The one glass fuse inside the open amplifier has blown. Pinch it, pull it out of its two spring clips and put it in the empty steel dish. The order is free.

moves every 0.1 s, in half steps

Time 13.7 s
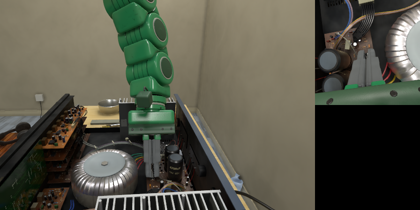C522 R498573338505584446400500491005e467457370

R500482500
R500478500
R500470500
R500470500
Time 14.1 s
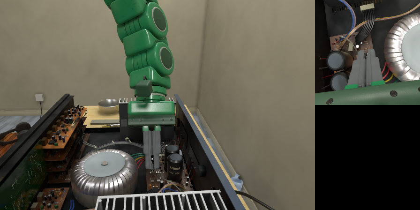C522 R498568338505584446400500491005e465452368

R502474501
R502484501
R500494500
hold
hold
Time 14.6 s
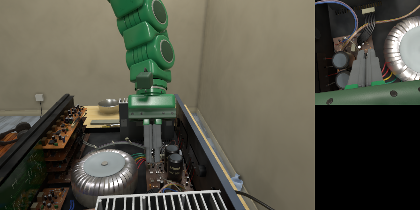C522 R499565338505584445400500491005e464450367

R498488503
R496472505
R496446509
R494424515
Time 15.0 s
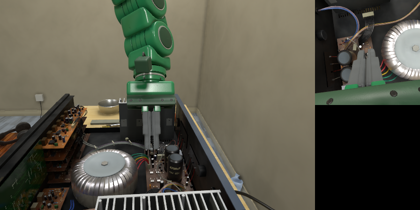C522 R498557339506584446400501491005e461444366

R490412527
R484408538
R476424557
R470446575
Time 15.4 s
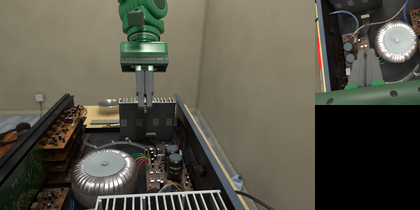C522 R493539350506584446400501490005e451432366

R464470590
R458488598
R459500599
R458502601
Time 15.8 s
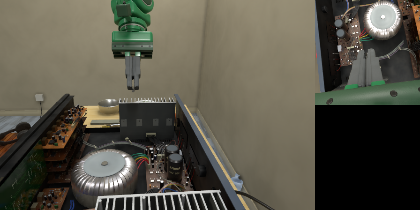C522 R485536371506584445400500491005e443431379

R458502601
R459502599
R458502601
R457502602
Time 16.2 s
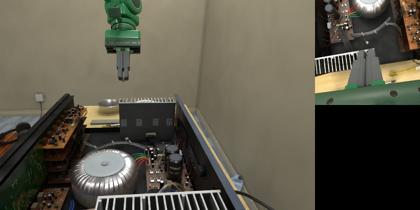C522 R476536392506583445400501491005e437434393

R458504601
R458504601
R458512598
R459520596
